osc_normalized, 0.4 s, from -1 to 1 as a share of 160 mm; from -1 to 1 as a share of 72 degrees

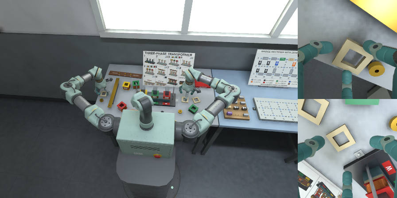R 481 -243 92, 0 0 -100, -41 91 0, 77, tips 0 -47 146, 40 23 147, -40 23 147. L 500 443 32, 0 0 -100, -49 -87 0, 56, tips 0 36 147, 28 -17 146, -34 -21 147. Base. Camera -364 -79 1175, 58 9 -81, 11 -99 -3

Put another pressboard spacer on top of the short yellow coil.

[-0.003, 0.001, 0.002, 0.000, 0.000, 0.000, -0.08, 0.000, 0.000, 0.000, 0.000, 0.000, 0.000, 0.000, 0.000, 0.000, -0.101, -0.222, 0.586, 0.000, 0.000, 0.000, 0.43, 0.000, 0.000, 0.000, 0.000, 0.000, 0.000, 0.000, 0.000, 0.000, 0.000, 0.000, 0.000]
